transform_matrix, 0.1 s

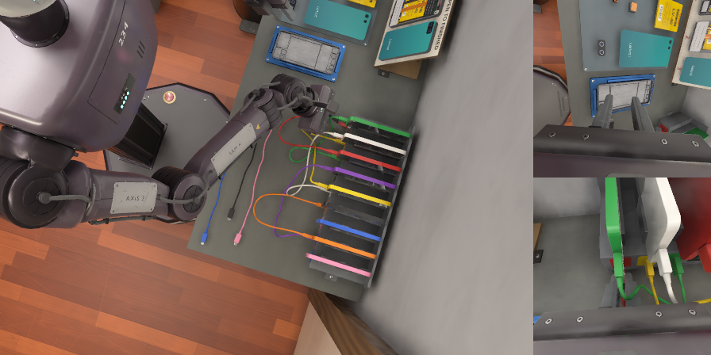R 510 143 35, 68 0 -74, 1 -100 0, 8. L 300 341 112, 47 1 -88, 88 0 47, 28. Base. Camera 429 -171 1334, -4 10 -99, 95 31 0
right matrix: 0.737 0.010 0.675 0.510 0.009 -1.000 0.004 0.143 0.675 0.004 -0.737 0.035; gripper: 0.008
left matrix: 0.001 0.881 0.472 0.300 1.000 -0.005 0.007 0.341 0.008 0.472 -0.881 0.112; gripper: 0.028
base: 0.000 0.000 0.000

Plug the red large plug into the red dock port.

right matrix: 0.734 0.011 0.680 0.528 0.008 -1.000 0.008 0.142 0.680 0.000 -0.734 0.036; gripper: 0.000
left matrix: 0.001 0.882 0.471 0.299 1.000 -0.005 0.006 0.341 0.008 0.471 -0.882 0.112
base: -0.001 0.000 0.000
